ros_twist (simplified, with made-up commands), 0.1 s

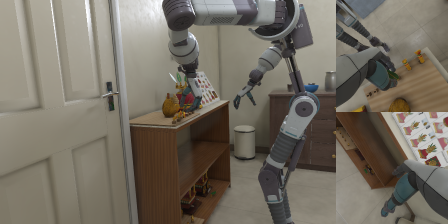R 320 -545 794, -6 -27 -96, 93 34 -16, 119, tips 21 -14 152, 30 130 154, 6 130 154. L 491 231 904, 57 1 -82, 82 1 57, 26, tips 22 -35 153, 34 -81 155, 9 -81 155. Base. Camera -133 1552 1119, 48 -86 -16, -87 -48 -6

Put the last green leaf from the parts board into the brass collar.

right_twist: {linear: {x: 0.000, y: 0.000, z: 0.000}, angular: {x: 0.00, y: 0.00, z: 0.00}}
right_gripper: {position: 0.119}
right_thumb: {thumb_x: 0.000, thumb_y: 0.000, thumb_z: 0.000}
right_index: {index_x: 0.000, index_y: 0.000, index_z: 0.000}
right_middle: {middle_x: 0.000, middle_y: 0.000, middle_z: 0.000}
left_twist: {linear: {x: 0.000, y: 0.000, z: 0.000}, angular: {x: 0.00, y: 0.00, z: 0.00}}
left_gripper: {position: 0.023}
left_thumb: {thumb_x: -0.002, thumb_y: -0.019, thumb_z: 0.000}
left_index: {index_x: 0.000, index_y: 0.020, index_z: 0.000}
left_middle: {middle_x: -0.001, middle_y: 0.023, middle_z: -0.001}
cmd_vel: {linear: {x: 0.000, y: 0.000}, angular: {z: 0.00}}
